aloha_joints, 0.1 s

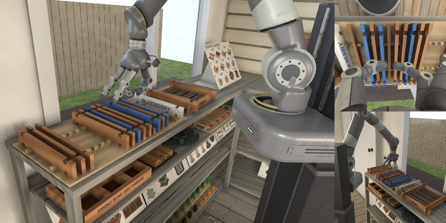R joints 19 23 -17 113 -1 53 -104, 478 -259 144, 3 3 -100, 68 73 4, 13, tips 0 -19 158, 30 125 157, 0 17 160, -30 124 157. Torso joints 791. Base. Camera 434 618 448, -9 -92 -39, -100 7 6
[0.329, 0.403, -0.295, 1.964, -0.023, 0.930, -1.824, 0.08, 0.000, -0.019, 0.158, 0.030, 0.125, 0.157, 0.000, 0.017, 0.160, -0.030, 0.124, 0.157, 0.791, 0.000, 0.000, 0.000]

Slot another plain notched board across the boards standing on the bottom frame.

[0.321, 0.438, -0.258, 1.974, 0.014, 0.875, -1.837, 0.08, 0.000, -0.019, 0.158, 0.030, 0.125, 0.157, 0.000, 0.017, 0.160, -0.030, 0.124, 0.157, 0.791, 0.000, 0.000, 0.000]
